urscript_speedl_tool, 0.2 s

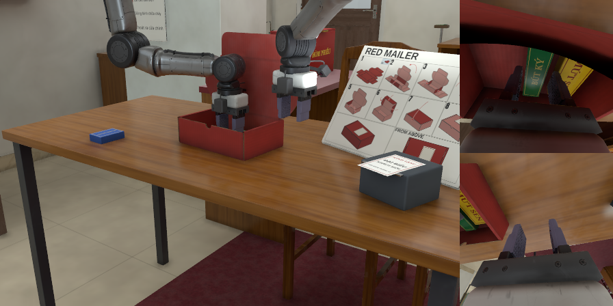R 150 276 1116, 0 100 0, 73 0 -68, 43. L -4 362 1297, 0 100 0, 73 0 -68, 47. Base. Camera 1208, 0 32 95, 100 1 0

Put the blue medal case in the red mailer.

speedl(in_tool([0.000, 0.000, 0.000, 0.00, 0.00, 0.00]), a=5) # right
rq_move(137) # right
speedl(in_tool([-0.005, -0.011, -0.197, 0.03, 0.02, 0.00]), a=5) # left
rq_move(32) # left
set_base([0.000, 0.000, 0.00])
